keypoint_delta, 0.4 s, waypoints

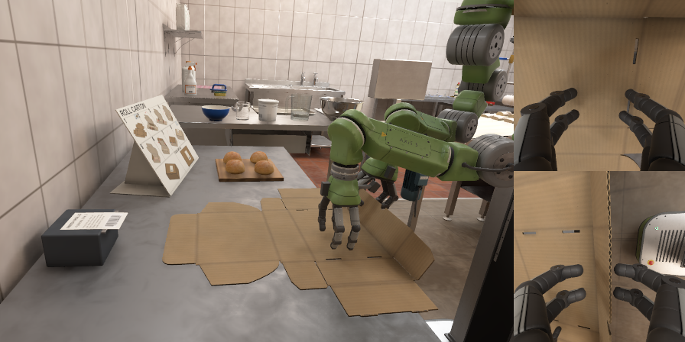R 328 379 845, -24 97 -3, 96 24 13, 39, tips 18 -28 131, 18 27 130, -18 27 131, -18 -27 130. L 210 389 693, 1 100 0, 14 0 -99, 69, tips 19 45 147, 18 -40 147, -18 -39 147, -18 39 147. Base. Camera 404, 2 33 95, 100 -5 0

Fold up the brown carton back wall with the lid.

R502500501512504500488498497t500505500i500492500m500492500r500508500 L497470489498501506499501493t500497496i500507485m500506485r500494485 B500500500
